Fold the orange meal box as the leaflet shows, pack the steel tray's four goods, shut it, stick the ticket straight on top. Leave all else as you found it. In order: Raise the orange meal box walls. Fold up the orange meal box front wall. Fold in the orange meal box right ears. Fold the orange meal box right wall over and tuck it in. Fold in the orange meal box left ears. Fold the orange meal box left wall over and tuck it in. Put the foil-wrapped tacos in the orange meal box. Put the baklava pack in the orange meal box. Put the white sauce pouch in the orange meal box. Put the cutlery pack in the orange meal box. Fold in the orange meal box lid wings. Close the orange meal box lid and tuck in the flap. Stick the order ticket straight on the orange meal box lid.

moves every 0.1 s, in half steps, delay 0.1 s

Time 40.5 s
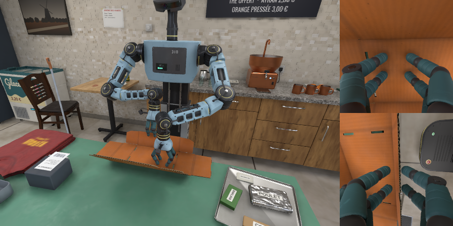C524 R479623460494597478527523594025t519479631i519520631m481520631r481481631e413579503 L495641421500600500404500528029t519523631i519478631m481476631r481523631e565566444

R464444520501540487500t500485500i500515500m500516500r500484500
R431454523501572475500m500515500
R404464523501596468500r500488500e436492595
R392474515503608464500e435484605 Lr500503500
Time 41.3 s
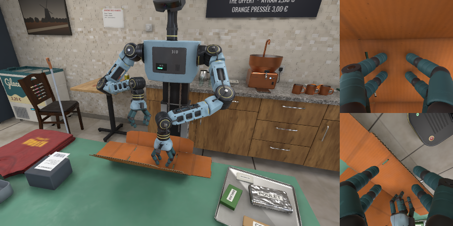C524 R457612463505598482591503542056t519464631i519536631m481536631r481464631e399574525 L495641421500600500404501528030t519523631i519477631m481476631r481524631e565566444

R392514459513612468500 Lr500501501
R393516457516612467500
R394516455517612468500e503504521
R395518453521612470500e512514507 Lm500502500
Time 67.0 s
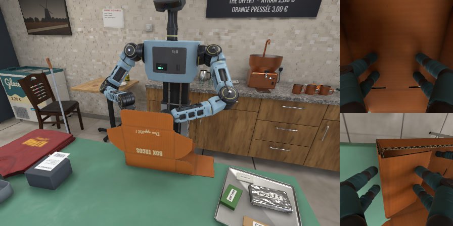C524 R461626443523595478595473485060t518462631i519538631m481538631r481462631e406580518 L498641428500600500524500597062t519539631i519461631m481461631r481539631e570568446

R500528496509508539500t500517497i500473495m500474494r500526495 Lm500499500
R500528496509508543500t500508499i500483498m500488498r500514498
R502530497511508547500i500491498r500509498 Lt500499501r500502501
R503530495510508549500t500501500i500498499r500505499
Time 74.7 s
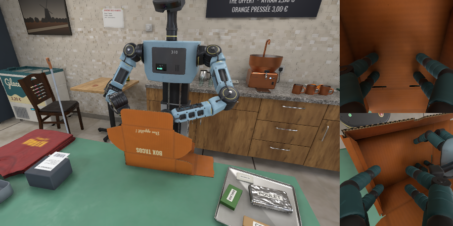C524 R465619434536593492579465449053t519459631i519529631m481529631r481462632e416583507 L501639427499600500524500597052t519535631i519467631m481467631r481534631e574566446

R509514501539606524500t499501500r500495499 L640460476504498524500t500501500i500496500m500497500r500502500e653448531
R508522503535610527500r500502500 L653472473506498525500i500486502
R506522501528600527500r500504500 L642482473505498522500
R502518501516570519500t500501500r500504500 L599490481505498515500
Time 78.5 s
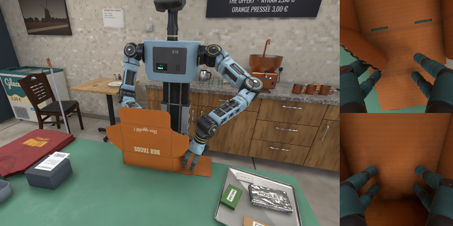C524 R467641433500600500480500402062t519461631i519539631m481539631r481460631e436588503 L526638418475596510539501592058t519536631i519462631m481464631r481536631e598558452

Rt501501500 L424498550
L414498529i500503500
L409500507i500503500
Rr500503500 L410502482
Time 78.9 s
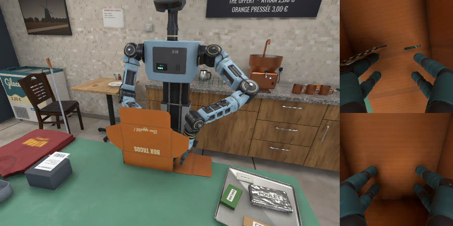C524 R467641433500600500480500402062t519461631i519539631m481539631r481461631e436588503 L515637425478597510541500591056t519536631i519464631m481464631r481536631e594561451

L419502464
L441502466
Ri500499500
Rt500499500
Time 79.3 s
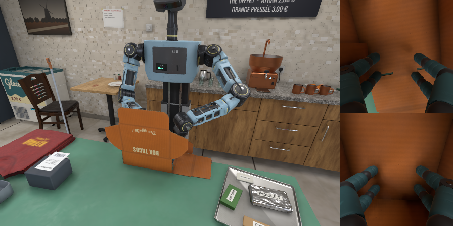C524 R467641433500600500480500402062t519463631i519540631m481540631r481461631e436588503 L503638421478597511541499591055t519536631i519465631m481465631r481536631e582564447

hold
R500514504500500500500 Li500499500m500498500
Rt499498500i500497500
Rt499497500m500499500 Li500498500m500497500
hold
Rt499497501i500496500 Lm500497500
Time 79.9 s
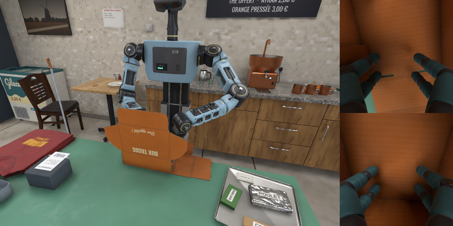C524 R467641433500600500479500402062t519462631i519540631m481540631r481462631e436588503 L502638420477597510541500591055t519536631i519465631m481465631r481536631e581564447

Rt500497501r500501501
Rm500498500 L507496500m500497500
Ri500496500 L545484504498498499500e545480504
L590472507498494499500m500497500
L629470505500490500500m500499500
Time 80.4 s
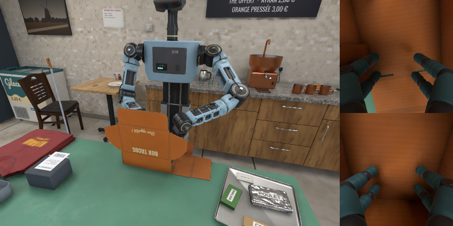C524 R467641433500600500479500402062t518461631i519539631m481540631r481461631e436588503 L505637420478597510541500591056t519536631i519464631m481463631r481536631e586562447

Rt500497500 L649478499501488498500m500501500
L655490497503488499500
Rm500498500 L651502507501490498500m500502500
L623510544501490498500
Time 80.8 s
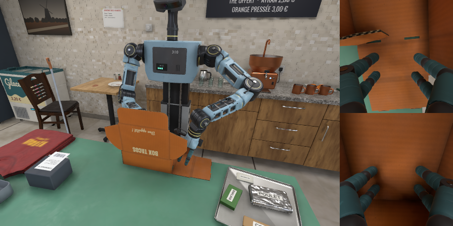C524 R467641433500600500479500402062t518461631i519539631m481540631r481461631e436588503 L524634420477597508536501593056t519536631i519464631m481463631r481536631e600557453

Rm500498500 L584516581501490498500
Rm500497501 L510524586501488498500
Rr500501500 L447528563503488499500
Ri500496501 L430520511502484501500e461534476
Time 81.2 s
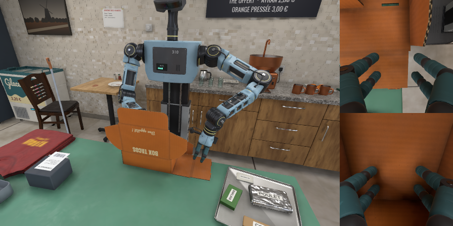C524 R467641433500600500479500402062t518461631i519539631m481540631r481462631e436588503 L539636430477597506529501596057t519536631i519464631m481464631r481536631e611552461

L447508465500478500500
L466498437500468500500
Ri500498500 L467492432500462500500
Rt500499500i500499500 L450492441500470500500
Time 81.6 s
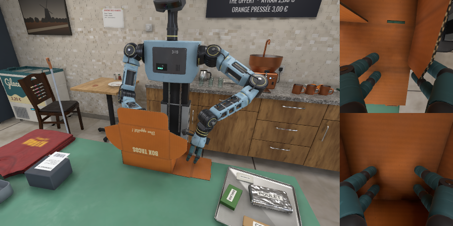C524 R467641433500600499479499402061t518460631i519537631m481539631r481461631e436588503 L531638426476597504517500599058t519537631i519464631m481464631r481536631e605556457

Rt500499501 L432492451t500498500
Ri500499500 L416494469498492499500
Rt500500501 L408494490t500497500
Ri500499500r500500501 L410496517
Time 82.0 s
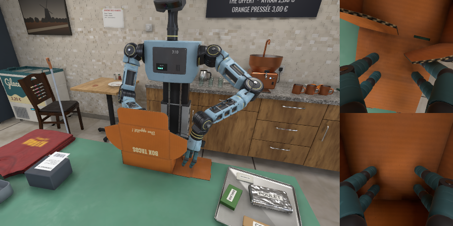C524 R467641433500600500479500402061t518460631i519538631m481539631r481461631e436588503 L522637419476597502507499600058t519537631i519464631m481464631r481536631e598559453

Ri500500501 L415500539
Ri500501500 L429502562
L443504573499500502500i500501500
Rm500497500 L465504561
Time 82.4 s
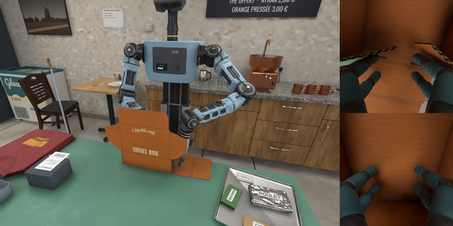C524 R467641433500600500479500402061t518460632i519538631m481539631r481461631e436588503 L508637424476597501506500600056t519535631i519463631m481464631r481536631e589565451

hold
Rt501501500i500501500 Lt500501500i500501500
Ri500501500 L496500507
Rt500503500i500496500m500495500r500505500 Lr500502500
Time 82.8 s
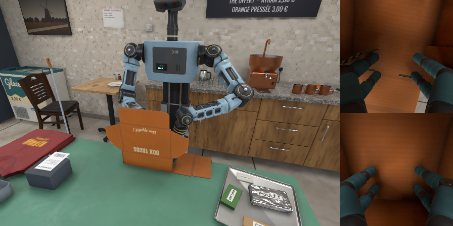C524 R467641433500600500480500402063t518459632i519538631m481538631r481461631e436588503 L505638429476597501506500600055t519535631i519464631m481464631r481535631e588566451

Rt500507499i500490499m500490499r500511499
Rt500510499i500485498m500485498r500517498
Ri500486498m500486498r500516498 Lr500503500
Ri500494499m500494499r500510499
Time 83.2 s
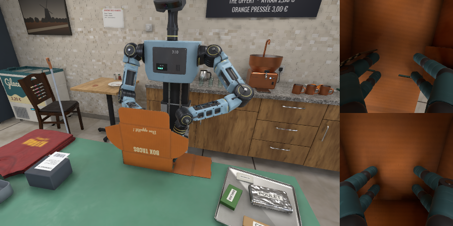C524 R467641433500600500480500402054t519463631i519534631m481534631r481462631e436588503 L505638430476597502506500600055t519535631i519464631m481464631r481535631e588566451

Rt500502500i500502501m500502501r500503500
Rt500499501i500507502m500506502r500496501 L506498499t500506500i500494500m500495500r500509499
Ri500508502m500508502r500495501 L540490478t500510500i500488500m500491500r500514499
Rt500498500i500509501r500494501 L583480457i500487499r500515499e560458506
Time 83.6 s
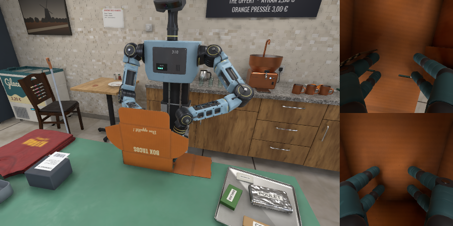C524 R467641434500600501480501402046t519465630i519527630m481527630r481470630e436588503 L505637430476597502506500600056t519536631i519464631m481463631r481536631e588566451

Rt500498500i500509501m500509501r500494501 L622474448i500492500r500512499
Rr500494501 L642476454t500503500i500498500r500501500
Rm500509501 L650478475t500501500i500501500r500497500
Ri500506501r500493501 L651482500i500502500
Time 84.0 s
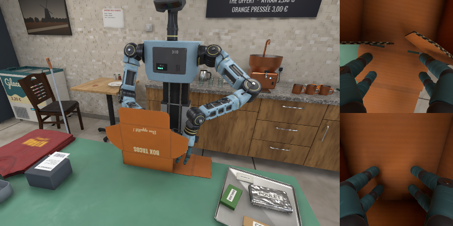C524 R467641433500600500479500402051t519464630i519531630m481530630r481469630e436588503 L520634423475597501506500600076t519545631i519453631m481456631r481550630e599559454

Rt500498501 L647480532t500499500
Rm500506501 L635484556497500498500
Ri500506501 L603502562473498498500
L567526558448498496500
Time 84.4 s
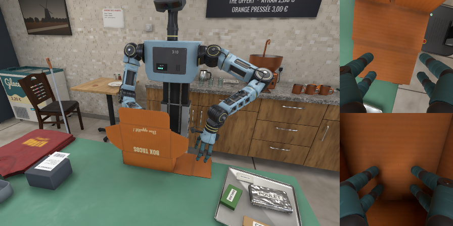C524 R467641433500600500479500402052t518464631i519532631m481532631r481468630e436588503 L543631426475597500506501600075t519545631i519454631m481455631r481546631e615547464

Rt500498500 L537542554428500498500
L520546550423502499500
L512546550419504501500
Ri500505500 L510546549416504502500
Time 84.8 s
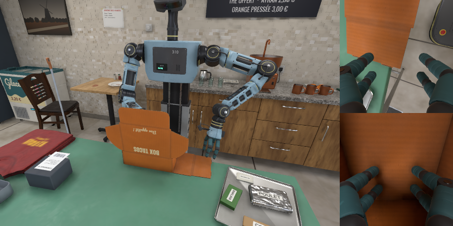C524 R467641433500600500479500402053t518464631i519533631m481533631r481467631e436588503 L554637433479593470505532595074t519545631i519455631m481455631r481546631e622540473

L508548547414502503500
L511550547411502503500e471602539
L510552549408502504500e456620544
L510554549408502504500
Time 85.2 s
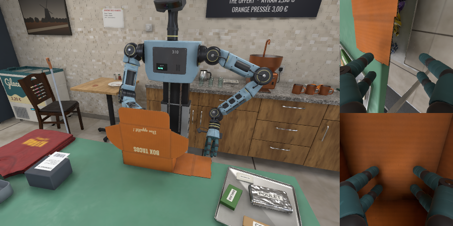C524 R467641433500600500479500402056t518464631i519536631m481533631r481467631e436588503 L557644439479571433507570572074t519545631i519455631m481455631r481546631e621550479

L505564541420502504500
L502576527440502502500
L495570504461500502500
L491552480
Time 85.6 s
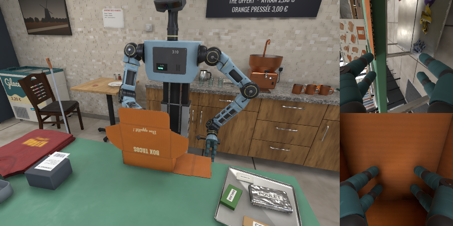C524 R467641433500600500479500402057t518464631i519537631m481533631r481467631e436588503 L559655444477532408507595532074t519545631i519455631m481455631r481546631e608573487

L490528475
L494512480
hold
L498500496
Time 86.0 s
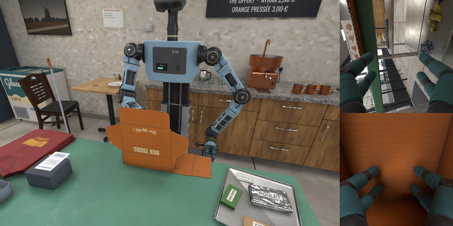C524 R467641433500600500479500402057t518464631i519537631m481533631r481467631e436588503 L558660441477527406506596526074t519545631i519455631m481455631r481546631e604577487

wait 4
L497500501
hold
hold
L493500484
L490500470
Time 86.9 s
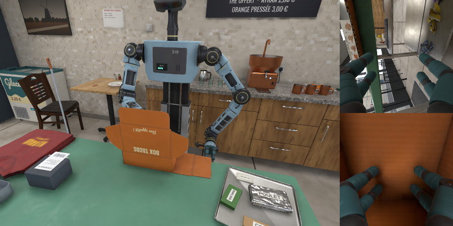C524 R467641433500600500479500402057t518464631i519537631m481533631r481467631e436588503 L558660441477527406506596527074t519545631i519455631m481455631r481546631e604577487

L489500458
L487494457
L490464468
L493432481502500501500
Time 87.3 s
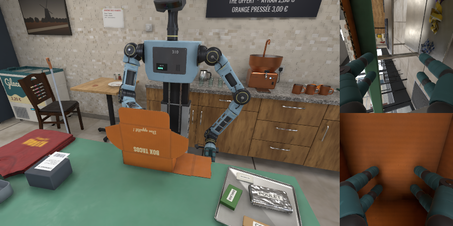C524 R467641433500600500479500402057t518464631i519537631m481533631r481467631e436588503 L556660436477527406506596526074t519545631i519455631m481455631r481546631e603577485

L489406498508500505500
L481396507519502512500
L465396514528504522500
L452400520535504531500
